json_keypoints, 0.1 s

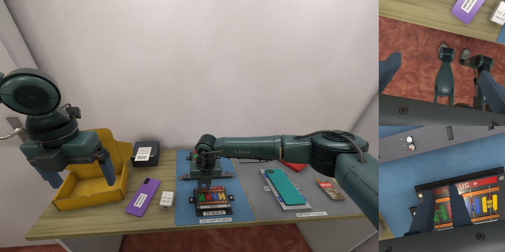R 484 -83 30, 1 -1 -100, 0 -100 1, 21. L 352 222 258, 0 0 -100, 0 -100 0, 110. Base. Camera 119 -5 538, 85 -5 -52, -6 -100 0
{"right": {"points": [483.5, -81.7, 150.3, 484.4, -62.2, 30.1, 484.4, -103.1, 30.4]}, "left": {"points": [352.3, 222.2, 378.1, 352.3, 157.2, 258.1, 352.3, 287.2, 258.1]}, "base": [0.0, 0.0, 0.000]}

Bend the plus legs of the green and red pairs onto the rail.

{"right": {"points": [482.6, -81.6, 149.3, 483.4, -62.1, 29.1, 483.4, -103.1, 29.5]}, "base": [-0.1, -0.1, 0.000]}
